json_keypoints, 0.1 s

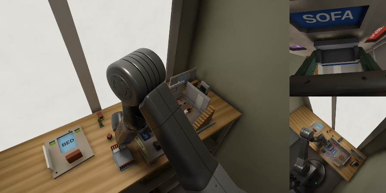R 512 -82 51, -4 -78 -62, 100 -5 0, 79. Base. Camera 123 221 731, 60 -38 -70, -55 -84 -2
{"arm": {"points": [516.5, 11.9, 126.2, 462.2, -79.3, 51.3, 561.4, -84.4, 51.5]}, "base": [0.0, 0.0, 0.000]}

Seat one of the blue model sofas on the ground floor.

{"arm": {"points": [515.6, 5.5, 164.5, 467.1, -76.1, 78.6, 556.4, -80.8, 79.2]}, "base": [0.0, -0.2, 0.000]}
